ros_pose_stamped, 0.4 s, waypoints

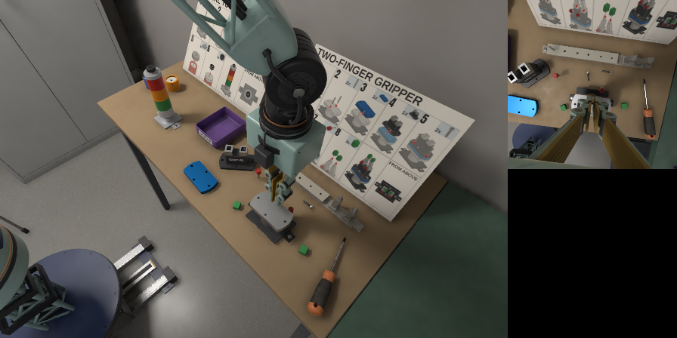R 707 -500 109, 0 0 -100, 0 -100 0, 4. Base. Camera 428 -722 687, 40 44 -80, 73 -69 -1
pose: {position: {x: 0.7070, y: -0.5000, z: 0.1085}, orientation: {x: 1.000, y: 0.000, z: 0.000, w: 0.001}}
gripper: {position: 0.0043}
base: {forward: 0.0000, left: 0.0000, turn_left: 0.000}

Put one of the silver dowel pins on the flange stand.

pose: {position: {x: 0.7071, y: -0.5000, z: 0.1044}, orientation: {x: 1.000, y: 0.000, z: 0.000, w: 0.001}}
gripper: {position: 0.0000}
base: {forward: -0.0001, left: 0.0000, turn_left: 0.000}
